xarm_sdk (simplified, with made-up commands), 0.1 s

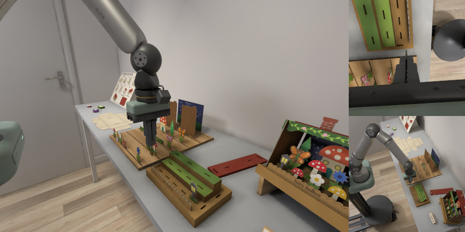R 452 -206 105, 0 0 -100, -100 0 0, 1. Base. Camera 251 -586 315, 58 76 -30, 80 -61 -1
arm.set_servo_cartesian([452.1, -205.9, 104.7, 179.9, 0.2, -89.8])
arm.set_gripper_position(9)
base.move(0.0, 0.0, 0.0)

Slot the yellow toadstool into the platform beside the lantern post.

arm.set_servo_cartesian([457.1, -258.2, 96.7, 180.0, 0.1, -89.8])
arm.set_gripper_position(2)
base.move(-0.2, 0.0, 0.0)
